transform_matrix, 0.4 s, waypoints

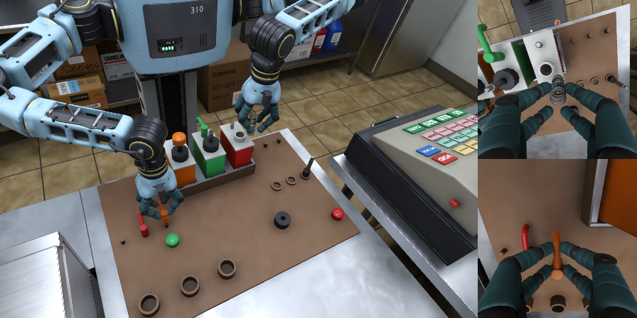R 463 -196 72, 7 0 -100, 1 100 0, 5, tips 18 -11 130, 19 10 129, -19 14 130, -19 -14 130. L 414 69 216, -2 -2 -100, 26 96 -2, 16, tips 18 16 131, 19 -15 131, -19 -13 130, -19 12 130. Base. Camera 862 -257 703, -55 36 -75, 46 88 9
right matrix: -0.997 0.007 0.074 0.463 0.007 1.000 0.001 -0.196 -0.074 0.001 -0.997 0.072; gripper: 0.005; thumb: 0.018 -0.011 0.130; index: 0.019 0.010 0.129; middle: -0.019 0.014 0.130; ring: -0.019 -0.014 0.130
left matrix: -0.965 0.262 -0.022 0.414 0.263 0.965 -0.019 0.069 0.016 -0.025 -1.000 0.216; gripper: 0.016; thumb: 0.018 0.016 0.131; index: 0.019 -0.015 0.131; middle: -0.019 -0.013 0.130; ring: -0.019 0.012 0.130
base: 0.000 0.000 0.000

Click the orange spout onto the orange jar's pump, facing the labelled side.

right matrix: -0.997 0.007 0.073 0.463 0.007 1.000 0.001 -0.196 -0.073 0.002 -0.997 0.072; gripper: 0.000; thumb: 0.018 -0.005 0.128; index: 0.020 0.002 0.126; middle: -0.018 -0.001 0.124; ring: -0.018 0.001 0.123
left matrix: -0.965 0.263 -0.017 0.411 0.263 0.965 -0.018 0.065 0.012 -0.022 -1.000 0.214; gripper: 0.001; thumb: 0.019 0.015 0.130; index: 0.019 -0.012 0.130; middle: -0.019 -0.014 0.130; ring: -0.019 0.014 0.130
